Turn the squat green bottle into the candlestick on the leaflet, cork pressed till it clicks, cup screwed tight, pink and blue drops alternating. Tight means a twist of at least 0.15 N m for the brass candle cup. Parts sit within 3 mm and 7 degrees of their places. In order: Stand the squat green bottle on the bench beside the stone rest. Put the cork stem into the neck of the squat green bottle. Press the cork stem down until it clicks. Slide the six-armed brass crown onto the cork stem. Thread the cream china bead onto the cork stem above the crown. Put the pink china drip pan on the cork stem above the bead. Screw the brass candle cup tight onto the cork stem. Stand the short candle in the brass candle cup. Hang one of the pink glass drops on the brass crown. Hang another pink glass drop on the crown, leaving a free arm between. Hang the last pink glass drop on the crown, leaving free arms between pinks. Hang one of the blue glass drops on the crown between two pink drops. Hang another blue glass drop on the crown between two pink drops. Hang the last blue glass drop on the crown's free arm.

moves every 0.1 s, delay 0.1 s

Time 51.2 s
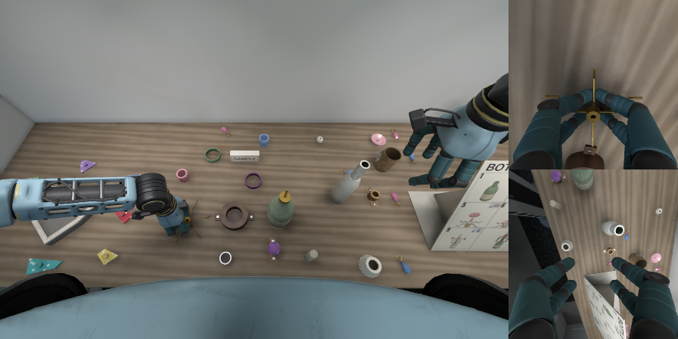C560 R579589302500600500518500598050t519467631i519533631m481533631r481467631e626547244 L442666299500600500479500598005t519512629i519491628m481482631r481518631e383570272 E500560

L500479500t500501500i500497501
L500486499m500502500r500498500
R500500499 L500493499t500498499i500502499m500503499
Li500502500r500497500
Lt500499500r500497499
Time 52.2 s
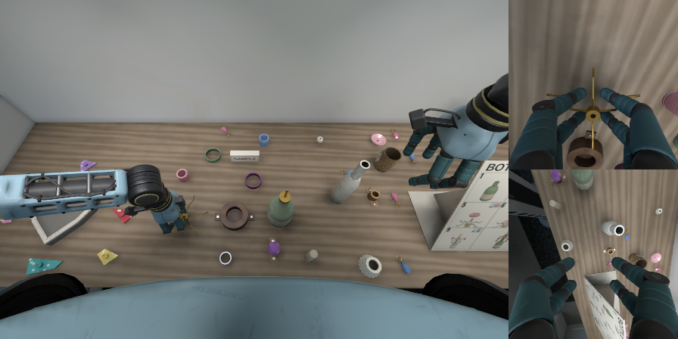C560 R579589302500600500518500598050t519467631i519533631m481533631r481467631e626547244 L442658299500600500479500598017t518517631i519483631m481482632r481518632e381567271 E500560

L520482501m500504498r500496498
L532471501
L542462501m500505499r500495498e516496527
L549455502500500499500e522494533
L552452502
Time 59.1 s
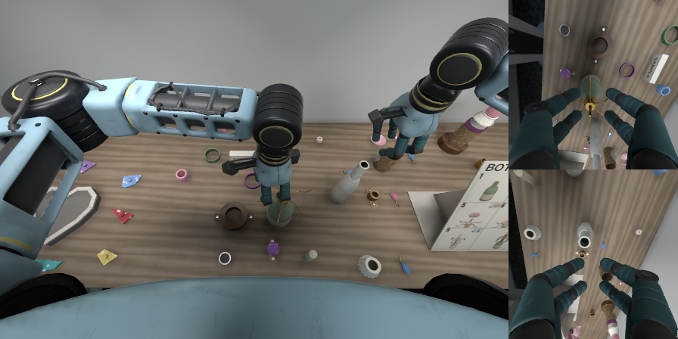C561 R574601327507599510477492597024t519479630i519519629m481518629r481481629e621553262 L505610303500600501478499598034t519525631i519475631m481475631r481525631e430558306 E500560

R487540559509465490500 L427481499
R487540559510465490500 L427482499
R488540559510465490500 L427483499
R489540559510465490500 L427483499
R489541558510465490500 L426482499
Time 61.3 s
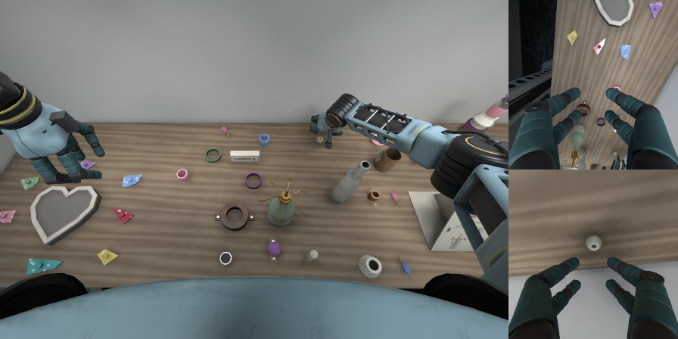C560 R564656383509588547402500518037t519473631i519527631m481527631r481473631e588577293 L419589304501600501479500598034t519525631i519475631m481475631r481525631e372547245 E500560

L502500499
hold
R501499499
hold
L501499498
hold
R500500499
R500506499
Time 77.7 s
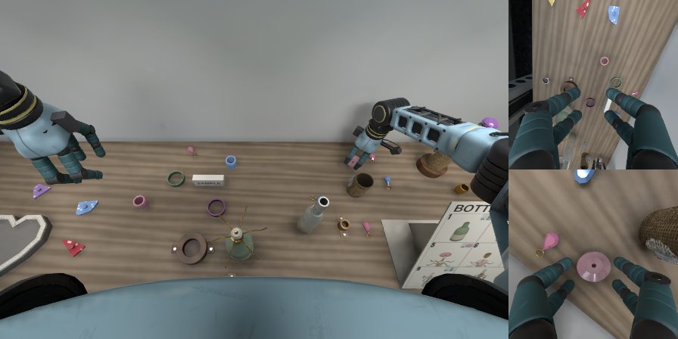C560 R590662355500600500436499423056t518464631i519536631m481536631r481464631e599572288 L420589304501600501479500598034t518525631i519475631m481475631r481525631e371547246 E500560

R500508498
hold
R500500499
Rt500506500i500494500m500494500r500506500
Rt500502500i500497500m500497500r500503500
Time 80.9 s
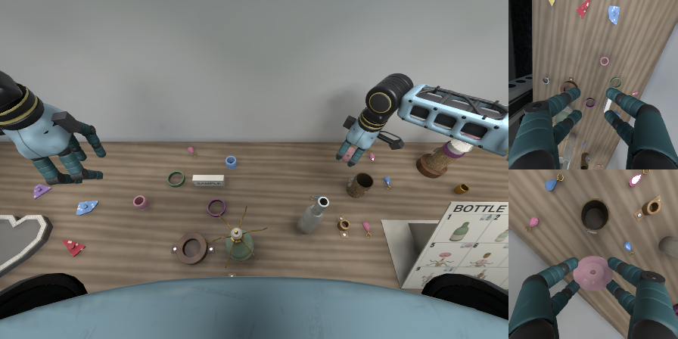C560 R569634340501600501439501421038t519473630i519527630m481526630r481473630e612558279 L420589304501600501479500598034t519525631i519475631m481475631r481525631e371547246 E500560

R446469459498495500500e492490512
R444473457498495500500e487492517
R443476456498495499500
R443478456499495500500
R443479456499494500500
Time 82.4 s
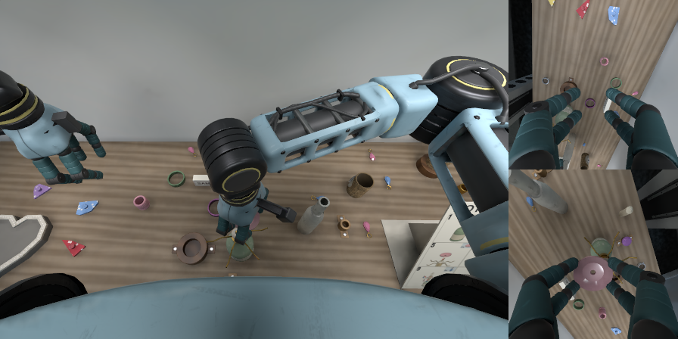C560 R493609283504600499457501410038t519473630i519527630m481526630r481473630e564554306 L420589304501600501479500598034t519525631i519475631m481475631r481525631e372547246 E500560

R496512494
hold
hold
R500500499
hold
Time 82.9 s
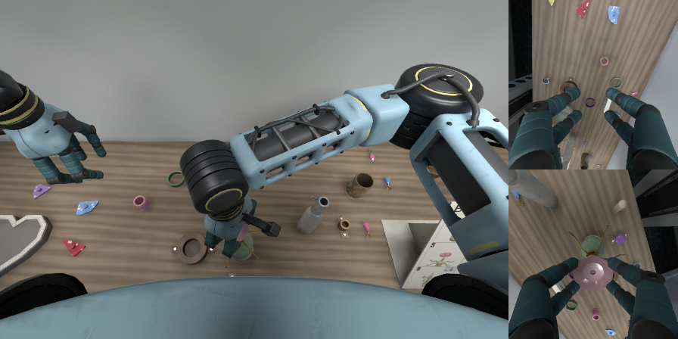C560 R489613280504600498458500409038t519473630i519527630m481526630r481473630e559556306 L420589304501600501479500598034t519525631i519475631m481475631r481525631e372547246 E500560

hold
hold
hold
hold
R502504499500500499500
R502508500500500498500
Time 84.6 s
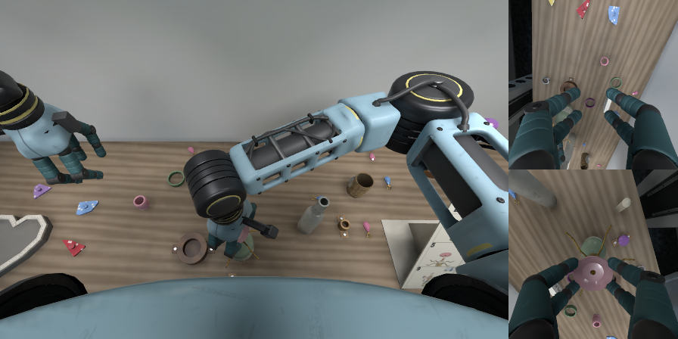C560 R489619280505600498458500409038t519473630i519527630m481526630r481473630e558559306 L420589304501600501479500598034t518525631i519475631m481475631r481525631e372547246 E500560

Rt500502499i500496499m500496499r500504499
Rt500499500i500501500m500501500r500499500
Rt500497500i500503500m500503500r500497500
Rt500495500i500505500m500505500r500495500
Rt500492500i500508500m500509500r500492500
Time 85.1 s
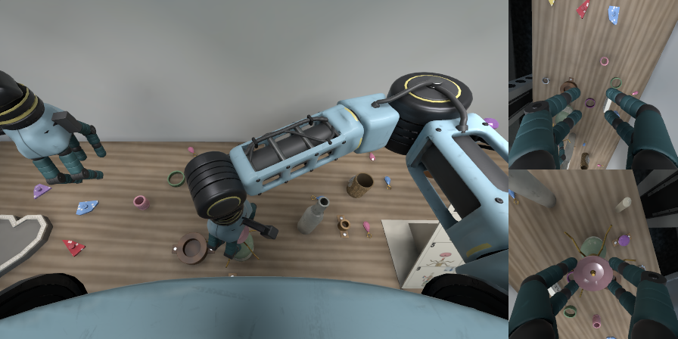C560 R489620280505600498458500409043t519470630i519529631m481529630r481471630e558559306 L420589304501600501479500598034t519525631i519475631m481475631r481525631e372547246 E500560

Rt500493501m500508501
Rt500496501m500505501
hold
hold
Rr500500501
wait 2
R502490499
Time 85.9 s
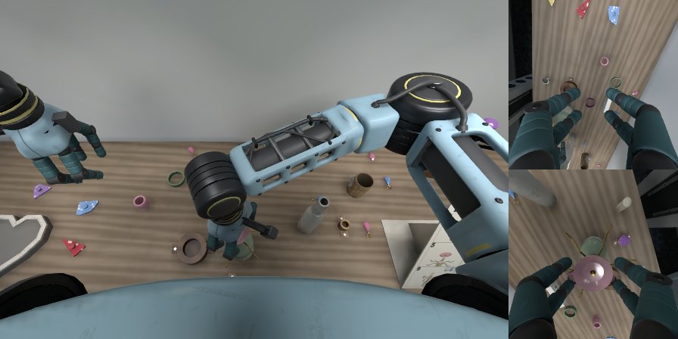C560 R489620280505600498458500409057t519463631i519537631m481536631r481463631e558559306 L420589304501600501479500598034t518525631i519475631m481475631r481525631e372547246 E500560

R505480500500502500500t500506500i500494501m500494500r500506500
R518474506500507500500t500512500i500488501m500488500r500512500
R534474512501513500500t500512500m500488500r500512500
R551476518501519500500t500502499i500496499m500496499r500504499
R561479522501524500500t500506499i500490498m500490498r500510498
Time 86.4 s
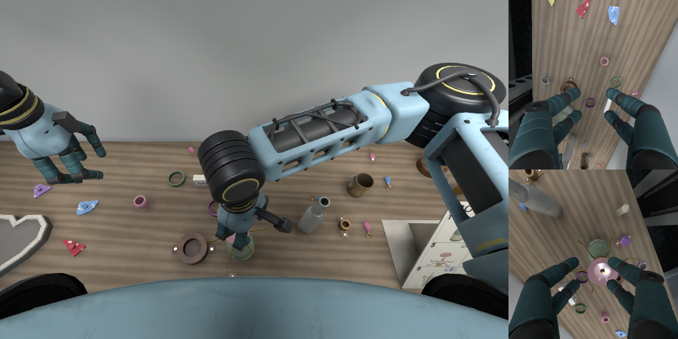C560 R497611283505600498448501414036t519474631i519527631m481527631r481473631e566556306 L420589304501600501479500598034t519525631i519475631m481475631r481525631e372547246 E500560

R567483524501530500500t500503499i500496499m500497499r500504499
R568487525502534499500t500508499i500490498m500491498r500510498e572489468
R567491524502538499500t500501501i500500501m500501501r500499501
R565495524501540499500t500502500i500496500m500496500r500504500
R564498523501542499500t500498501i500504501m500503501r500496501
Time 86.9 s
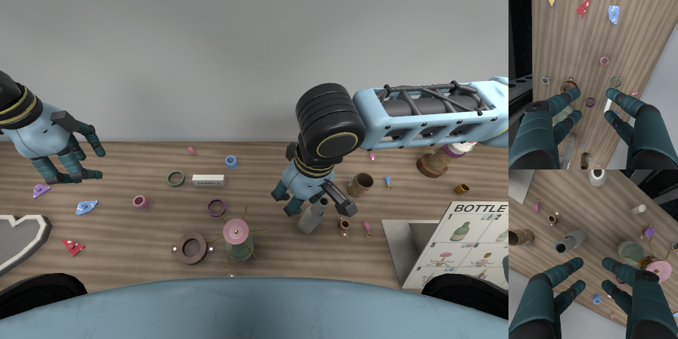C560 R525604294503600499414502449025t519479631i519520630m481521630r481480630e597551294 L420589304501600501479500598034t519525631i519475631m481475631r481525631e372547246 E500560

R564500523501543499500i500503501m500502501
R563501523502543499500
R563502523502543499500
R564506524502542499500
R566511524501542500500
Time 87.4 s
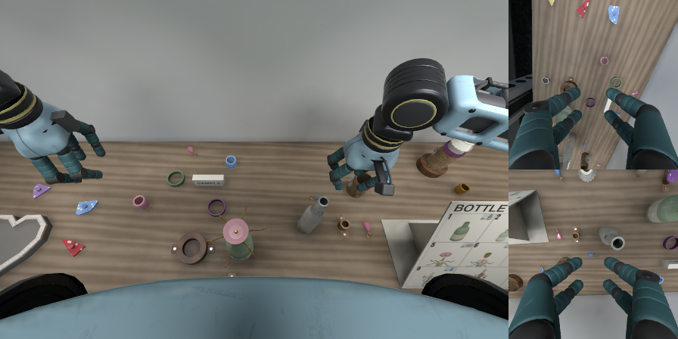C560 R550604304502600499400502506029t519477631i519523631m481523631r481477631e618550271 L420589304501600501479500598034t519525631i519475631m481475631r481525631e371547246 E500560

R566519524501540500500
R565525524501538500500
R561532522501534499500
R557536521501529499500
R549535517501524499500
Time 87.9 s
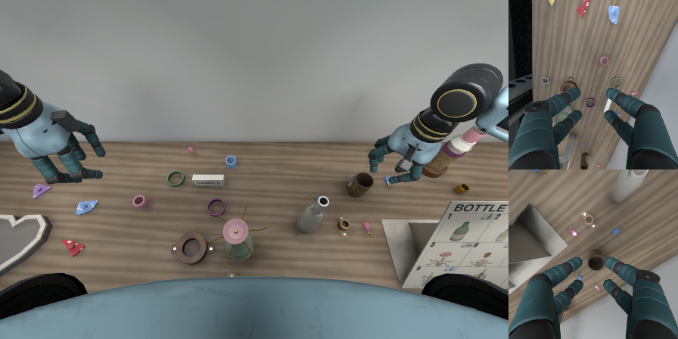C560 R581614316500600499424501566029t519477631i519523631m481523631r481477631e624551254 L420589304501600501479499598034t518525631i519475631m481475631r481525631e371547246 E500560

R540530514501518499500
R527522509501513499500
R517515505501508499500
R510508502501505499500
R506505501
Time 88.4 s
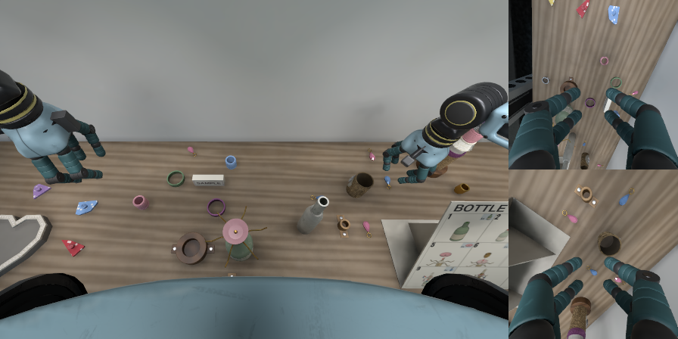C560 R595625321500600499441501581029t519477631i519523631m481523631r481477631e625553253 L420589304501600501479499598034t518525631i519475631m481475631r481525631e371547246 E500560

hold
R501501500501501500500
hold
hold
hold
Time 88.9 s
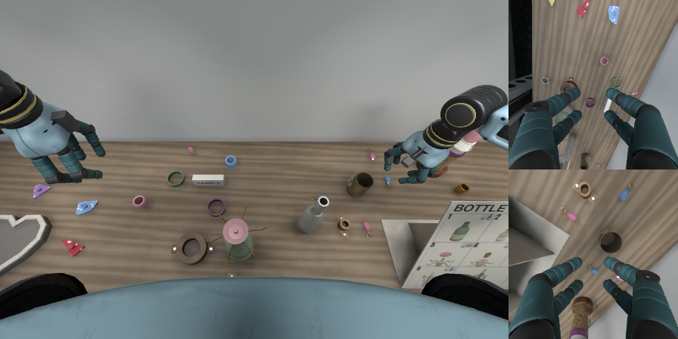C560 R596626321500600500444500583029t519477631i519523631m481523631r481477631e625553252 L420589304501600501479500598034t519525631i519475631m481475631r481525631e371547246 E500560

B501497500
B504487500
B508473500
B511461500
B514452500
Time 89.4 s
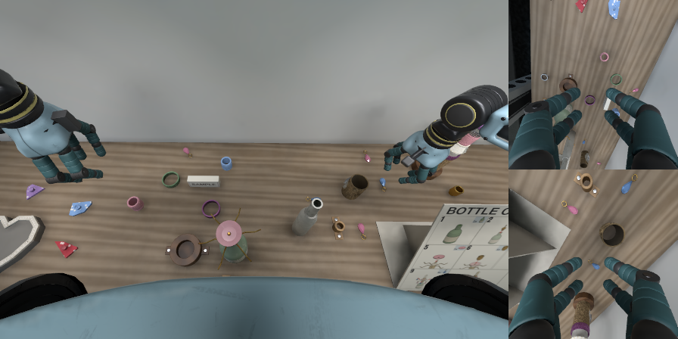C560 R598625322501600500444500583029t519477631i519523631m481523631r481477631e625553253 L421589305501600501479500598034t518525631i519475631m481475631r481525631e372547246 E500560

B516446500
B516444500
B515447500
B513455500
B510465500
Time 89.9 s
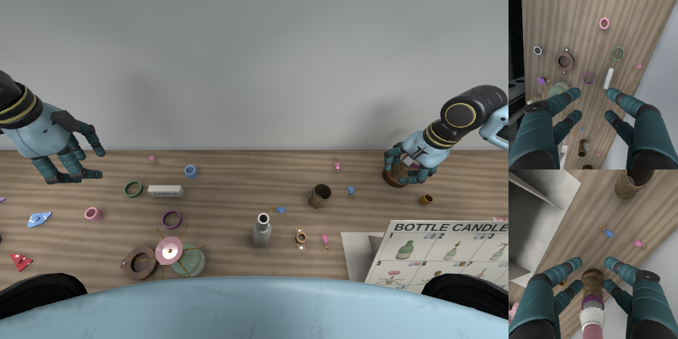C560 R596627321500600500443500582029t519477631i519523631m481523631r481477631e621553251 L419588304500600501479500598034t518525631i519475631m481475631r481525631e368547245 E500560

B506477500
hold
hold
hold
hold
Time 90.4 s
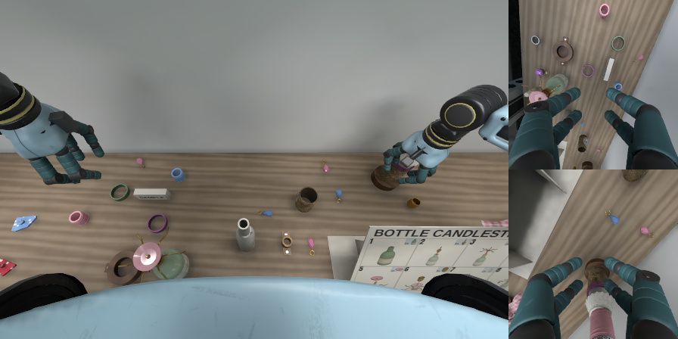C560 R595626321500600500444500583029t519477631i519523631m481523631r481477631e623553252 L419588304500600501479499598034t518525631i519475631m481475631r481525631e370547245 E500560

hold
hold
hold
hold
hold
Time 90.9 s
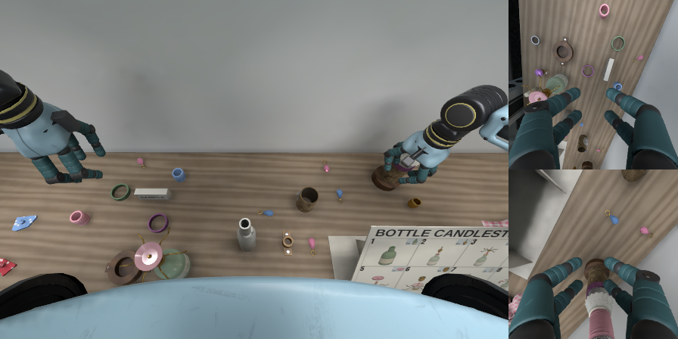C560 R596626321500600500444500583029t519477631i519523631m481523631r481477631e624553252 L420589304500600501479500598034t519525631i519475631m481475631r481525631e371547246 E500560

hold
hold
hold
R503494499
R505486498
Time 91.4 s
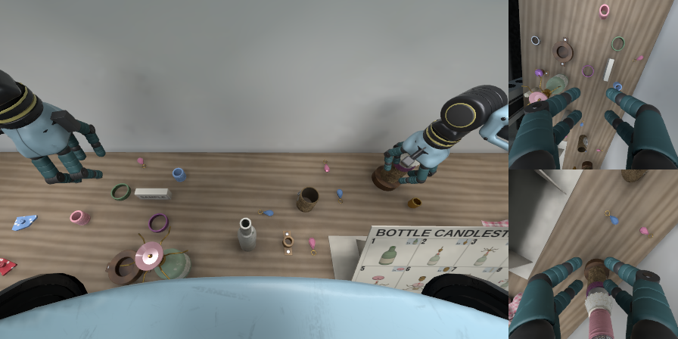C560 R596626321500600500444500583029t519477631i519523631m481523631r481477631e625553252 L420589304501600501479500598034t518525631i519475631m481475631r481525631e371547246 E500560

R510474497
R515464496
R524455495
R534452494
R547465492
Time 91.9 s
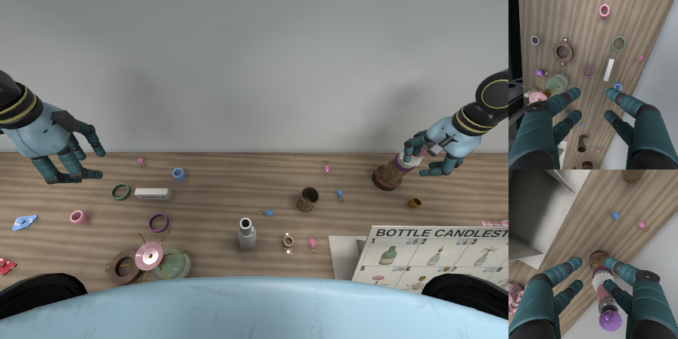C560 R603612320500600500443500582029t519477631i519523631m481523631r481477631e626551248 L420589304501600501479500598034t518525631i519475631m481475631r481525631e371547246 E500560

R557484490
R554514490
R544540491
R531559494
R521567496
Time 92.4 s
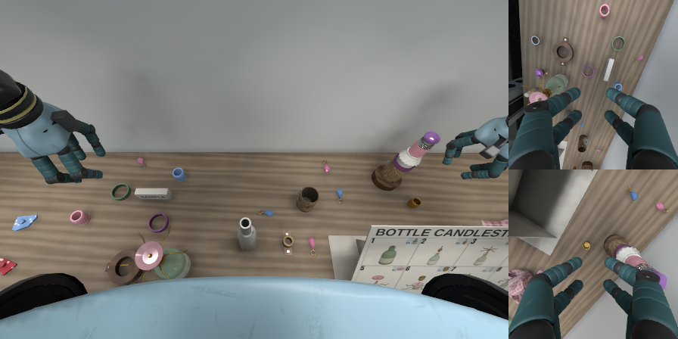C560 R625614317499600500444500583029t519477631i519523631m481523631r481477631e626549241 L420589304501600501479499598034t519525631i519475631m481475631r481525631e371547246 E500560

R515570496
R513569496
R512564496
R509556496
R506543497
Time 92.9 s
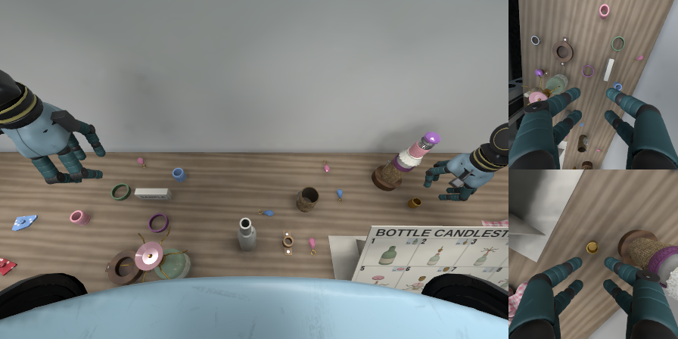C560 R632644316500600500444500583029t519477631i519523631m481523631r481477631e626554247 L420589304501600501479499598034t519525631i519475631m481475631r481525631e371547246 E500560

R502529498
R500516499
hold
hold
hold
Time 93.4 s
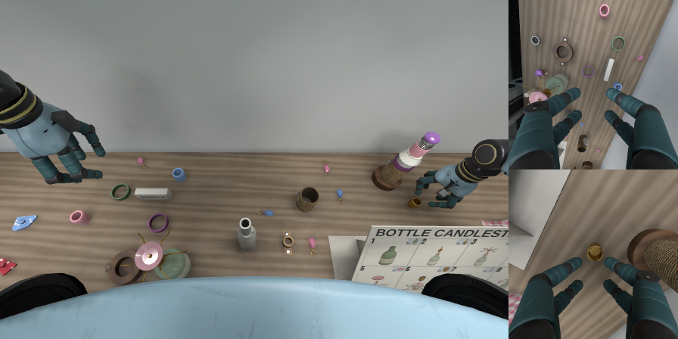C560 R633654315500600500444500583029t519477631i519523631m481523631r481477631e624558251 L420589304501600501479499598034t519525631i519475631m481475631r481525631e371547246 E500560

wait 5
R499499499
hold
hold
hold
R492493496
R486488493500499500500
R485494492
R490504494
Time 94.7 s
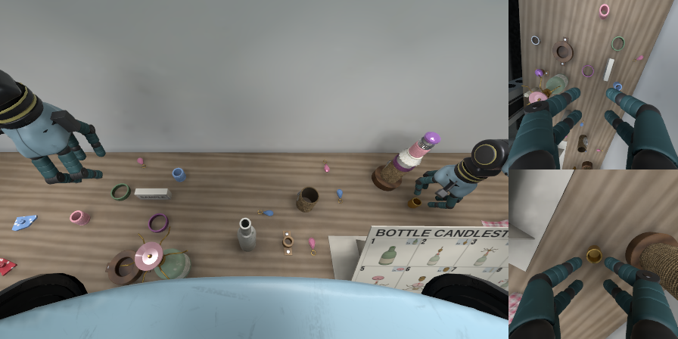C560 R631653315500600500444500583029t519477631i519523631m481523631r481477631e625556249 L420589304500600501479500598034t519525631i519475631m481475631r481525631e371547246 E500560

R494508497
hold
R499502499
hold
hold
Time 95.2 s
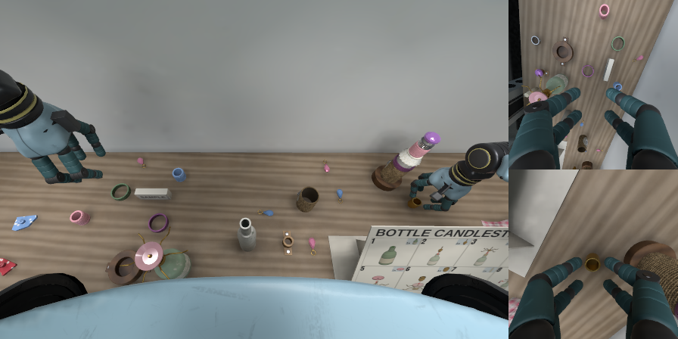C560 R628654313500600500443500582029t519477631i519523631m481523631r481477631e625556249 L420589304501600501479500598034t519525631i519475631m481475631r481525631e371547246 E500560

hold
R500499499
hold
hold
R500506499
R500514499
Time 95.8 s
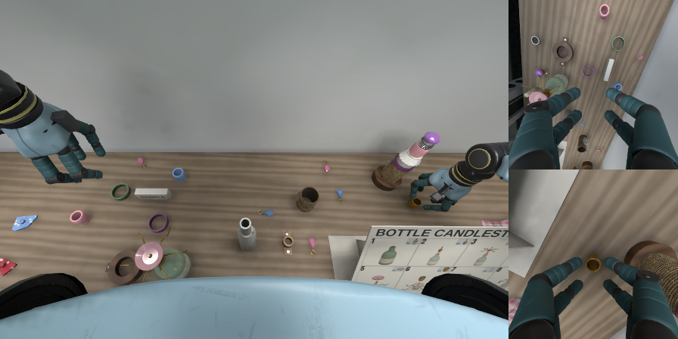C560 R628654313500600500443500582029t519477631i519523631m481523631r481477631e625556249 L420589304501600501479500598034t518525631i519475631m481475631r481525631e371547246 E500560

R500520499
R500521499e497506512
R500518499
R501513499
R500507498
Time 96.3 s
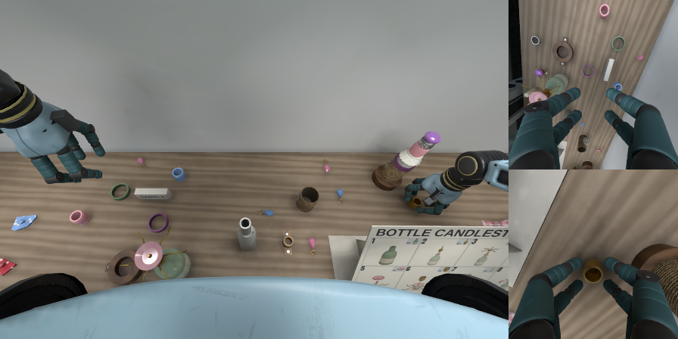C560 R628662313500600500443500582029t519477631i519523631m481523631r481477631e624559253 L420588304501600501479500598034t519525631i519475631m481475631r481525631e371547246 E500560

hold
hold
hold
Rt500505500i500494500m500495500r500504500
hold
Rt500505500m500495500r500504500
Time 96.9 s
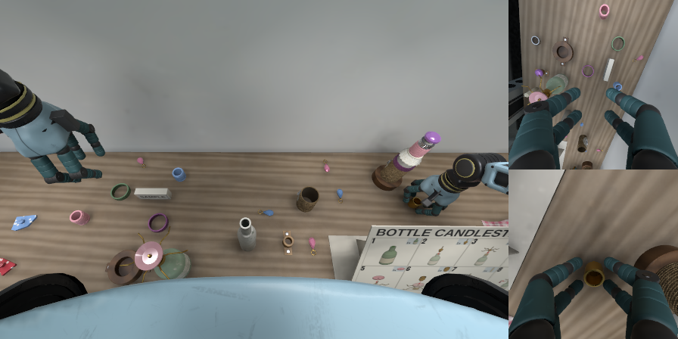C560 R628664313500600500443500582028t519478631i519522631m481522631r481477631e624559254 L420588304501600501479500598034t519525631i519475631m481475631r481525631e371547246 E500560

Rt500505500i500494500m500495500r500504500
Rt500505500i500494500m500495500r500504500
Rt500505500m500495500r500504500
Rt500505500i500494500m500495500r500504500
Rt500504500i500496500m500495500r500504500
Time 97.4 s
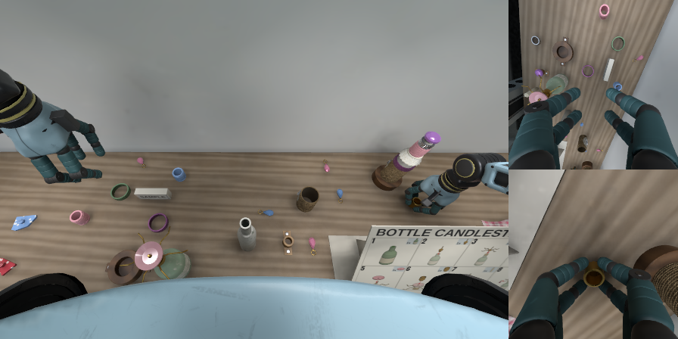C560 R628664313500600500443500582010t519487631i519513631m481514631r481484631e624559254 L420588304501600501479500598034t518525631i519475631m481475631r481525631e371547246 E500560

Rr500504500
Rr500504501
Ri500498499m500498499r500501500
Rt500504498i500493497m500493497r500505498
Rt500508497i500488495m500488495r500510496
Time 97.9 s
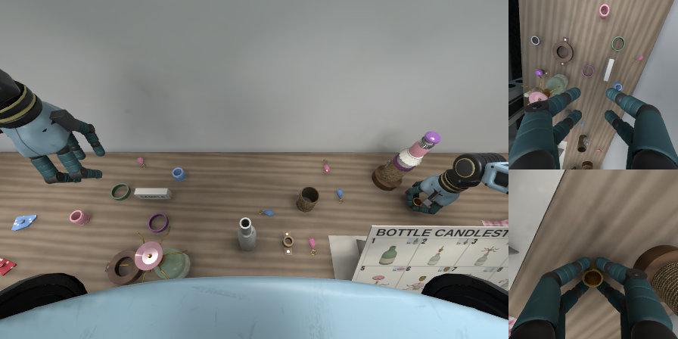C560 R628664313500600500443500582004t519490631i519510631m481511631r481487631e624559254 L420588304501600501479500598034t519525631i519475631m481475631r481525631e371547246 E500560

Rt500508497i500488495m500487495r500511495
R500496500t500507497i500489495m500488495r500511495
R500489500i500491496m500491496r500509496
R500482499t499504498i500494497m500494497r500506497
R500476499t499503499i500496498m500496498r500504498
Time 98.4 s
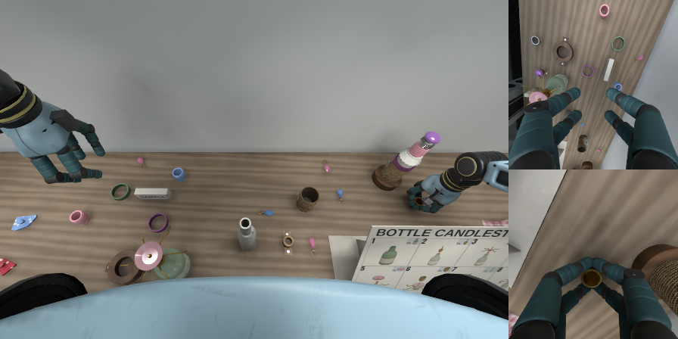C560 R628662313500600500443500582000t520493630i519506630m481506630r481491630e624559254 L420588304501600501479500598034t519525631i519475631m481475631r481525631e371547246 E500560

R499477499t499502500i500497499r500503499
R499482500t499503499i500495498
R499489499r500504499
Rt499503499i500496499m500497499r500503499
Rt499502499i500497499m500498499r500502499
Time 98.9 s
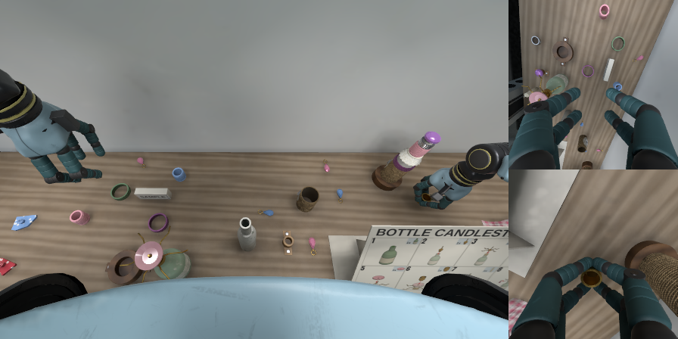C560 R628654313500600500443500582000t519493630i519506630m481507630r481490630e625556250 L420588304501600501479500598034t519525631i519475631m481475631r481525631e371547246 E500560

Rt499501500i500498500m500499500r500501500
Ri500499500m500499500
Rt499501500r500499500
R498495500500498500500m500499500
R493486500500494500500t499500500i500500499m500500499
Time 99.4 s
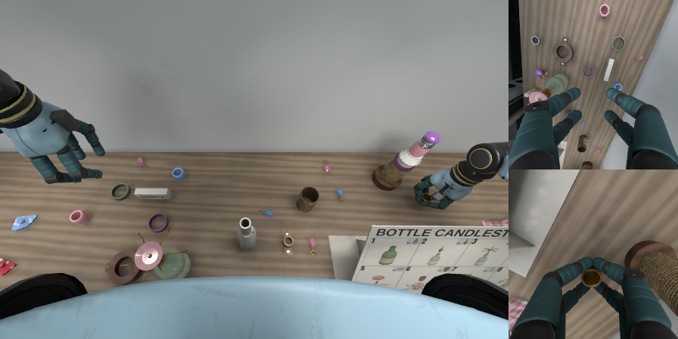C560 R628654313500600500443500582000t519492631i519507631m481508631r481489630e625556249 L420588304501600501479500598034t519525631i519475631m481475631r481525631e371547246 E500560

R485474501500488500500
R476461502500480500500m500501500
R466454503500471500500
R456454504500464500500
R449459506500460500500
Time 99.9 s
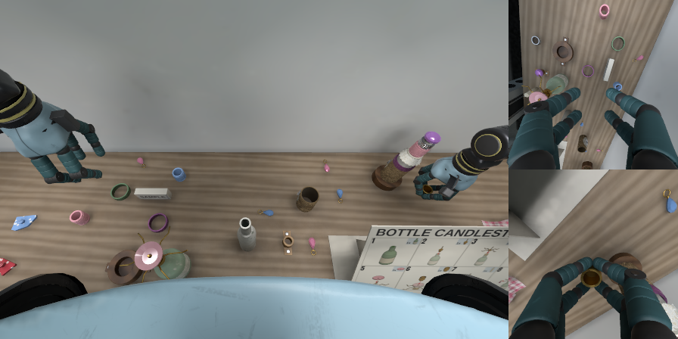C560 R619639314500600501422500563000t519492631i519507630m481508630r481489630e626553245 L420588304500600501479500598034t518525631i519475631m481475631r481525631e371547246 E500560

R445467506499458500500m500499500
R444474507499457500500
R443480506499457501500
R443483506500457501500
R442483506500458500500
